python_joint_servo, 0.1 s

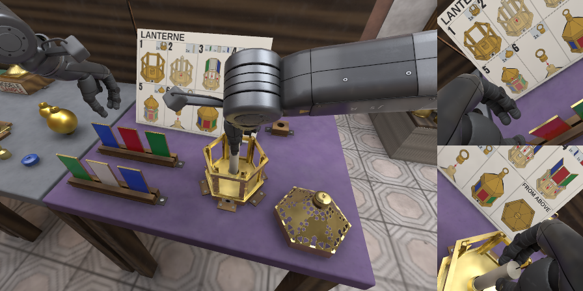R joints 130 16 -104 106 -104 75 -89, 516 20 132, 1 1 -100, 100 4 1, 13, tips 16 32 124, 24 61 125, 5 61 125, -10 43 56, -22 42 51. L joints 121 64 -89 99 83 -73 29, 571 326 177, 0 0 -100, -99 14 0, 19, tips 15 -29 125, 24 -64 126, 6 -64 125, -10 -40 66, -21 -39 60. Torso joints 151. Base. Head 6 32. Camera 191 12 449, 71 9 -70, 11 -99 -2
right.servo_j([2.275, 0.282, -1.823, 1.844, -1.810, 1.302, -1.558])
right.gripper.move(0.013)
right.move_thumb(0.016, 0.032, 0.124)
right.move_index(0.024, 0.061, 0.125)
right.move_middle(0.005, 0.061, 0.125)
right.move_ring(-0.010, 0.043, 0.056)
right.move_little(-0.022, 0.042, 0.051)
left.servo_j([2.106, 1.124, -1.556, 1.731, 1.454, -1.276, 0.502])
left.gripper.move(0.019)
left.move_thumb(0.015, -0.029, 0.125)
left.move_index(0.024, -0.064, 0.126)
left.move_middle(0.006, -0.064, 0.125)
left.move_ring(-0.010, -0.040, 0.066)
left.move_little(-0.021, -0.039, 0.060)
torso.move(0.151)
base.move(0.000, 0.000, 0.000)
head.move(0.113, 0.560)

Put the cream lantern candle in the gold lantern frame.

right.servo_j([2.262, 0.281, -1.834, 1.852, -1.831, 1.294, -1.542])
right.gripper.move(0.000)
right.move_thumb(0.017, 0.054, 0.116)
right.move_index(0.022, 0.051, 0.122)
right.move_middle(0.005, 0.050, 0.121)
right.move_little(-0.021, 0.041, 0.051)
left.move_little(-0.021, -0.039, 0.059)
head.move(0.114, 0.562)
